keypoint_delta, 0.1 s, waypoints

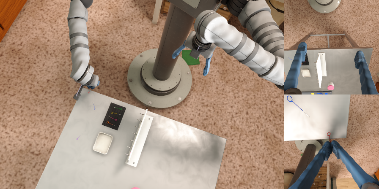R -159 1235 493, 3 98 17, -98 0 21, 0. L 262 922 475, 0 100 0, 86 0 -51, 124. Camera 1243, 7 94 34, 100 -8 0

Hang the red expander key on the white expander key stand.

R499483498
